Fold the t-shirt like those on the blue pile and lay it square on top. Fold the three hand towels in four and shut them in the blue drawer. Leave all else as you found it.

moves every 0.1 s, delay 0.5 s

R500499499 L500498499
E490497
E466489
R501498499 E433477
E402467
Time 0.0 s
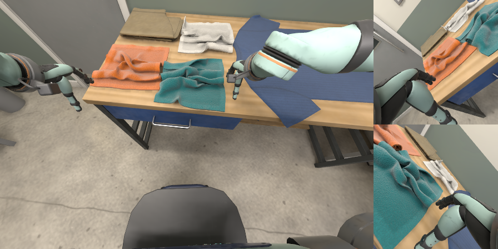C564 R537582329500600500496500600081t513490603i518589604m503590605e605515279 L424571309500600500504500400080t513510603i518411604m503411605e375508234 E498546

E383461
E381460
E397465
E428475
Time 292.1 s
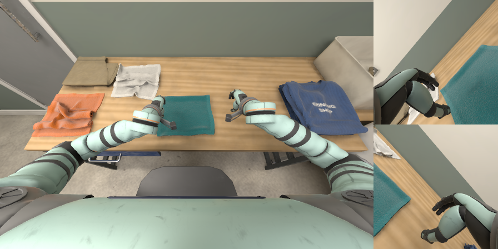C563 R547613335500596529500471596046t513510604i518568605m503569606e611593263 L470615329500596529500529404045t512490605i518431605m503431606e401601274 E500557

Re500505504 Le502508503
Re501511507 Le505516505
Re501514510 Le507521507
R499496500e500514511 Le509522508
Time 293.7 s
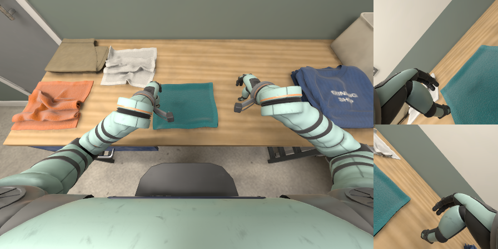C567 R547596327500596529500471596046t513510604i518568605m503569606e611589264 L470598321500596529500529404045t512490605i518431605m503431606e410605271 E500557

R497499495499493499500 L507498506498507502500
R495499494499491499500e504499495 L509498508498509502500
R494499493499489499500e488525486 L511498510498511501500
R494499492499487499500t500499500i500501500e466550477 L512498511498512502500t500501500
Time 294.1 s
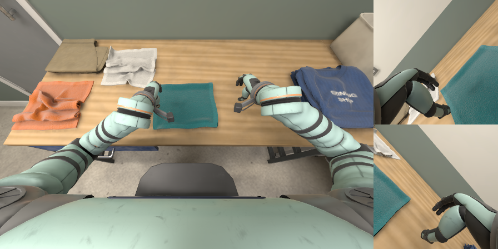C566 R548596328500596529500471596046t513510604i518568605m503569606e611589264 L470598321500596530500530404045t512490605i518431605m503431606e410605272 E500557

R495500491499487499500e458551477 L513498512498513502500
R495501491499486498500e472531484 L514498513498514502500
R494501491499485498500e493509492 L515497514497515502500
R494500491499486499500m500501500e505497497 L516497514497515502500i500499500
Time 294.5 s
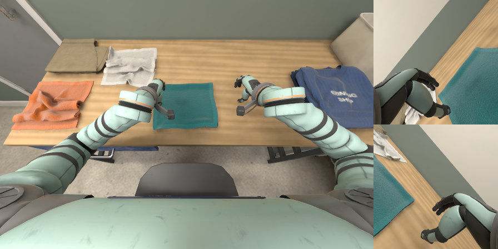C566 R546596326498596528490472595046t513510604i518568605m503569606e613587262 L473598324500596527489527404045t512490605i518431605m503431606e408601276 E500557

R494500492499486499500e509494499 L516498513498514502500
R494501492498485498500e508493500 L515499512498514502500
R493501492498485498500 L515499511497515503500
R493501493499485499500 L516500511497515503500
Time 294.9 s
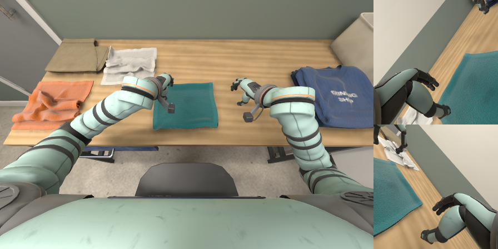C566 R544597322494597525470474592047t512510604i518569605m503569606e600605254 L480598330502597524469523408046t512490605i518431605m503431606e407594283 E500557

R493502493499485499500 L517501510497514502500
R493502494498486499500t500499500i500501500 L517501510497514502500t500501500m500499500
R493502495498486498500 L516501509498515502500
R492503495498485498500 L517501509498515502500
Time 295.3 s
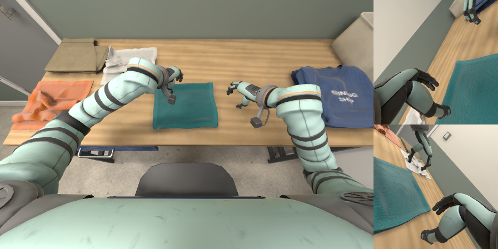C567 R541597319491597522449477583047t513509604i518569605m503569606e603603252 L487598336502598519449517416047t512490605i518431605m503431606e408588289 E500557

R492503494499485499500e499499506 L517502508497514502500
R492503495499485499500e497500506 L517503507497514502500
R492503496498485499500 L518503507498514503500
R492504496498486499500m500501500 L518503506498514503500i500499500
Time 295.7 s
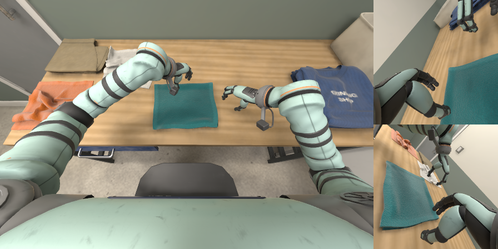C566 R538599316489598517431480570047t513509604i518569605m503569606e606601253 L494599341501599513431511429047t512490605i518431605m503431606e413584294 E500557

R492505496499486499500 L518505506497515502500
R491504497499485498500 L518505506497515502500
R491504497498485498500 L518504505498514502500
R491504497498486499500 L518504505498514503500
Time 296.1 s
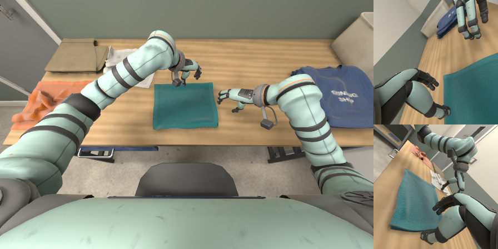C567 R535601314488598512417483552048t512509604i518570605m503569606e606599256 L502600345500600508416505446048t512491605i518431605m503430606e419580298 E500557

R492504497499486499500e492501512 L517505504498513503500
R492504497499487499500i500501500 L516505504498512502500t500501500m500499500
R492503498499489499500 L514504503498511502500
R494502498499491499500 L512502502499509501500
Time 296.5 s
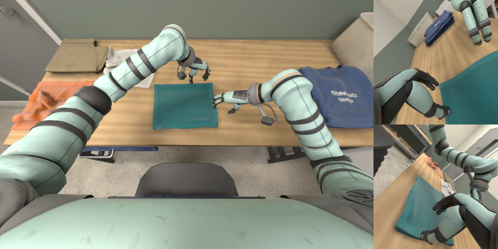C566 R531604312488599507406486533049t512509604i518570605m503570606e605598260 L510603348498600504406499466048t512491605i518430605m503430606e429577302 E500557

R495502498499493499500 L509501501499507501500
R496501498500494499500 L506501501499506501500
R497500499 L503499500
hold
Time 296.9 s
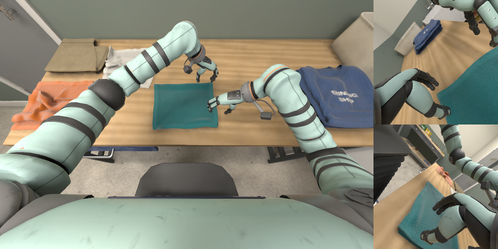C567 R528606311489599502401488512049t512509604i518570605m503570606e603597265 L518606351494600501401494487048t512491605i518430605m503430606e441573305 E500557

L499498499501500500500
hold
hold
hold
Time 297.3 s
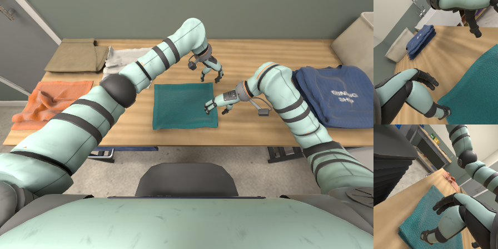C567 R526607311490599500401490500049t512509604i518571605m503570606e601596268 L523608352492600499400492499049t512492605i518430605m503429606e450569305 E500557

R499501499e511489505 L499502499
R499508499499500500500e527472513 L499509499e503515500
R499515499e531467518 L499515499499500500500e502525502
R500514500500500500500e525472517 L499515499e500525504
R500507500e516475513 L499507499e499516504
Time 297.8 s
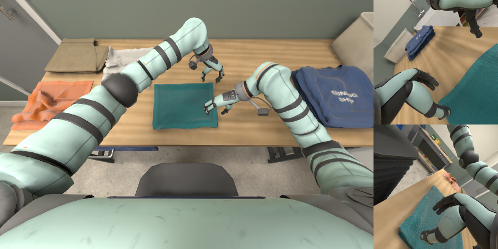C567 R525608311490599500401490500049t512509604i518571605m503570606e601596268 L523608352492600500400492500049t512492605i518430605m503429606e451569305 E500557

R499499499e509479508 L498497499501500500500e500505501
Re503489503 Le501499500
hold
hold
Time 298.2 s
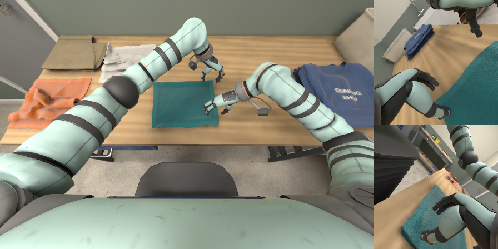C567 R525608309490600499400490500049t512509604i518571605m503570606e610583271 L523608350492600499400492500049t512492605i518430605m503429606e451571303 E500557

hold
R500505499500500501500 L500506500
R500511498501500501500 L501512499
R500515498501500501500 L502514499
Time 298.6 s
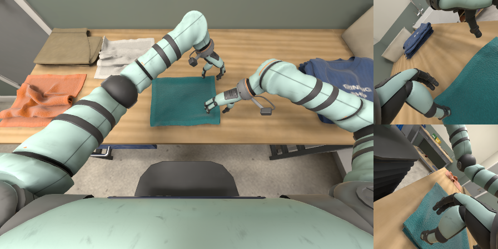C569 R525606307490600500400490500049t512509604i518571605m503570606e615570272 L523606348492600500400492500049t512492605i518430605m503429606e450572302 E500557

R501516498500500501500 L502515499501500501500
R501515498500500501500 L501515499
R501512498501500501500 L501512499
R500507499 L500507499
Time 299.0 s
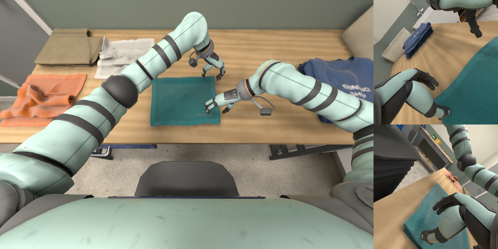C568 R526607307490599499401490500049t512509604i518571605m503570606e615571272 L523607348492600500400492500049t512492605i518430605m503429606e451572302 E500557

R499501499
hold
hold
hold
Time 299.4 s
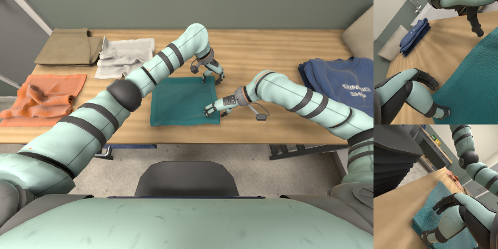C568 R526615306488599500401488499049t512509604i518571605m503570606e615576269 L524615348490600500400491500049t512492605i518430605m503429606e453574300 E500557

hold
hold
R498499499
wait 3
R499499499 L498499499
R499501499 L498500499
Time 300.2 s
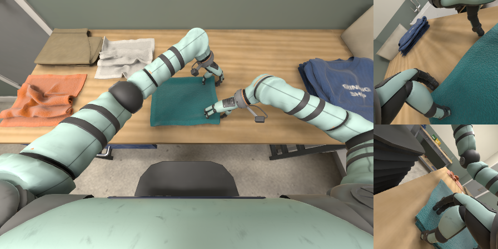C568 R526617306487599501401487499049t512509604i518571605m503570606e615577268 L525617349490600500400490500049t512492605i518430605m503429606e454575300 E500557

R499502499 L499501498
R499501499 L499501498
Rt500499500 Lt501500500
hold
hold
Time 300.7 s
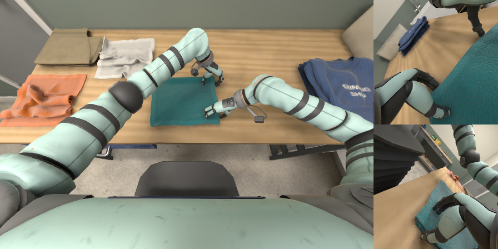C568 R526617306487599501401487499049t512509604i518571605m503570606e615577268 L525617349490600500400491500049t512492605i518430605m503429606e454575300 E500557

R500500499t501505500i499497500m500498499 L500499499m500501500
R501500499t501517498i499489499m500494499 L501499499t501485498i500510499m500506499
R502500499t503531493i499480497m500489498 L501499499t502469493i499520497m501511498
R502499499t504540486i499473493m500485497 L501499499t504458486i499528493m501515496
Rt503532486i500476492m500485496 L502498499500500500500t504464485i499525492m501516496
R501499499t501515494i500486496m500489498 Lt502481492i500516495m500513498
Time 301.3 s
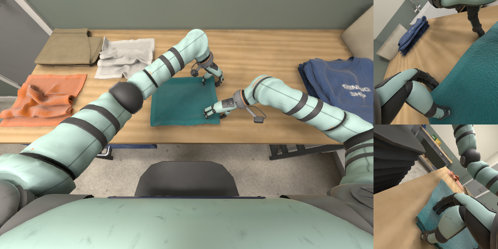C568 R526618306487599501401487499049t512508604i518571605m503570605e615578268 L525618349491600500400491500049t512492605i518430605m503429606e454576300 E500557

R502499499t500506499i500490498m500494500 L501499498t501492498i500510498m500507500
R502498499t499502501i499492499m500497501 L501499498t500496499i501507499m500503501
Rt499498501i500495499m500499500 L501500499t500499500i500504499m500500501
R501499500t499492503i500499500m500500501 L501500499t499506502i500499500m500498501
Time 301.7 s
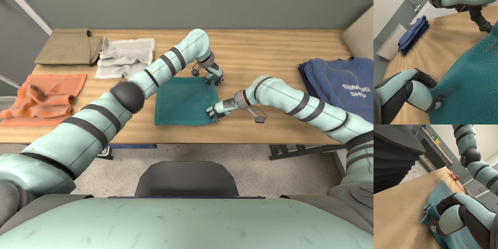C568 R527618306487599501401487499006t514537599i517553603m503558603e615577267 L526618349490600500400490499007t514465599i517448603m504442603e455575300 E500557

R502499500t498488504i501502501m500501501 L501499499t499511504i500495502m499497502
R502499499t499492503i500500501m500499501 L501499499t499509503m499500501
R501498499500500500500t500501501i500498500m500499500 L501499499t500498501i500501500m500501500
R501498499t502517495i500489497m501494498 Lt501485495i500511496m500506498
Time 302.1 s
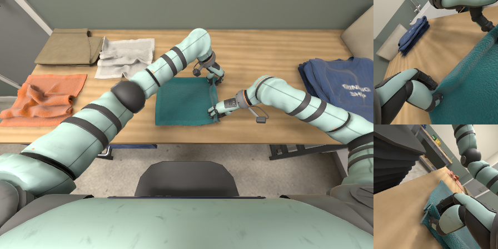C568 R528617306487599501401487499005t514536600i517554605m503555604e616577267 L527617349490600500400490500004t514465601i517449604m504448603e456575300 E500557

R501499499t504530486i499480492m501489496 L500499499t503473488i500520492m501510496
R501499499t505534480i499476488m501487494 L501499499t504468481i499522489m500512494
R502499500t504530481m500489495 L502499499m500510495
R502498500 Lt504471482
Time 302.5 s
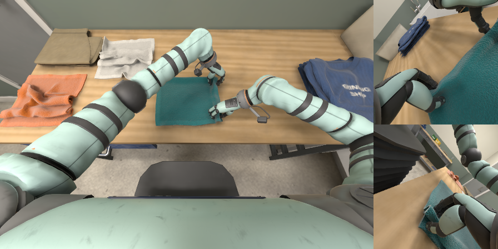C568 R529617306487599500401487499016t513527604i518555605m503556605e616577266 L528617349490600500400490500013t513472603i517445606m503446605e457574300 E500557

R501498499i499478489m500490496 L501499499t504471482i498520490m501510496
R501499499t505530481i499477489m500489496 L502499499t504471482m501511496
Li498521489
Rt504531480m501488495 Lt505470481i500522489m501511495
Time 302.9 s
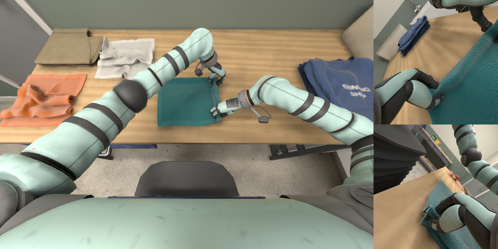C568 R530617306487599500401487499002t513535602i517550604m504550603e617576266 L528617349490600500400490499001t514465602i519452603m503450603e458574300 E500557

Ri498476488
Rt505532480 Lt505469481
Li500523489m501511495
hold
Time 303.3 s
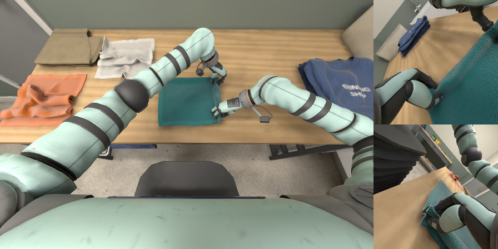C568 R531617306487599500401487499002t514535602i518550604m503550604e617576265 L529617349490600500400490500001t513464602i516451604m503451604e459573300 E500557

R499498499m500488494 L498499498t505469480i500523488m501512494
R498494499 L497495499i500524487
R497489499 L496490499t505468479m501512494
R496487499 L496487498
R496487499 L496487498
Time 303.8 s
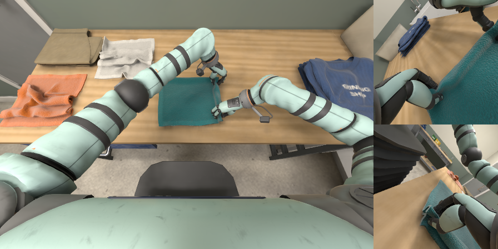C568 R531617306487599500401487499002t514535603i518550605m504550604e617576265 L529617349490600500400490500000t513464602i517452604m503451604e459573300 E500557

R496487498 L496487499
R496488498 L496488499
R497493499 L497492498
hold
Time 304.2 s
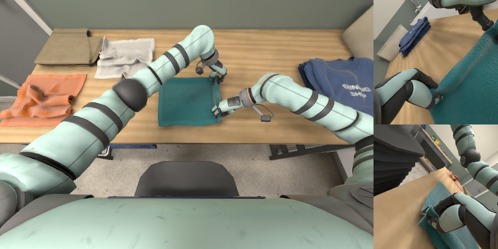C568 R530614306487599500401487499002t514535603i518550605m505550604e617574266 L528615348490600500400490500000t513465602i517452604m502452604e457573300 E500557

hold
hold
R496496499 L496496499
R493493499500500499500 L492494499500500499500
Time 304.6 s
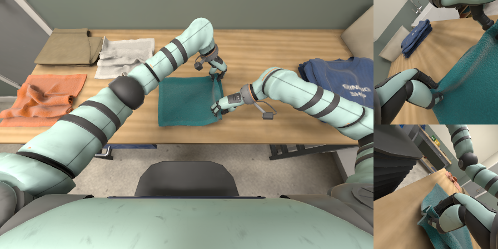C568 R529610306487599500401487500002t514535603i518550605m505550604e618572268 L527610349490600500400490500000t514464602i517452604m502453604e456572301 E500557

R490492499500500498500 L488492499500500498500
R488491499500500498500 L486490498500500498500
R486488498500500498500 L484489499500500497500
R485487498500500497500 L482488498500500497500
R483486499500500497500 L481486498500500497500
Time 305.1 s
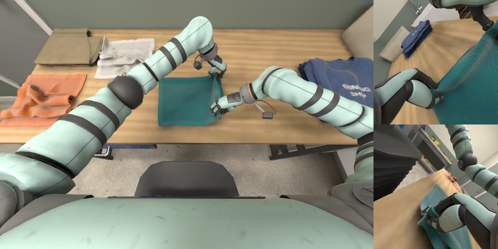C568 R528609306487599500401487499002t514535603i518550605m505550604e617572268 L526609348491600500400491499000t514464602i517452604m502453604e455572301 E500557

R482486498500500497500 L480485499499500496500
R482485498500500497500t504533479i498476487 L480486499499500496500
R483486498500499496500 L481486498500500495500
R483487498500499496500 L482487498500500495500
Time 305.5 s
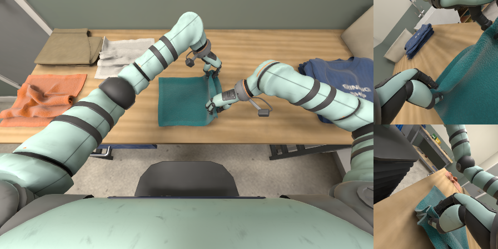C568 R523605306490600500400490500002t514535603i518550605m505550604e614570274 L520605348494600500400494499000t514464602i517452604m502453604e448573302 E500557

R482487499500500496500 L483488499500500495500
R482489498500500496500 L483488499500500495500
R482491498500500496500 L481490498500500494500
R481493498500500496500 L481493498500500494500
